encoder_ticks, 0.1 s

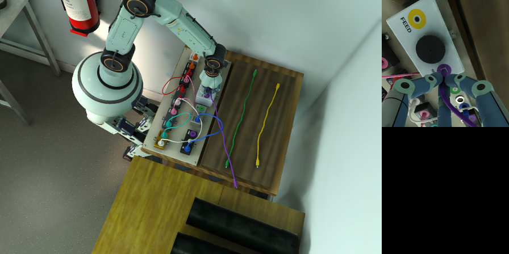R joints -4 2 120 -1 46 59, 363 26 894, 1 1 -100, 57 -82 0, 4, tips 0 -13 148, 7 4 146, -8 3 148. Torso joints 156. Base. Camera 440 -784 2196, -7 43 -90, 95 31 8
2004,2073,3417,2042,2569,2725,4,0,-13,148,7,4,146,-8,3,148,156,0,0,2048

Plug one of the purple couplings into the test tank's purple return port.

2004,2077,3418,2041,2564,2725,1,0,-9,146,7,4,146,-2,-8,142,156,0,0,2048
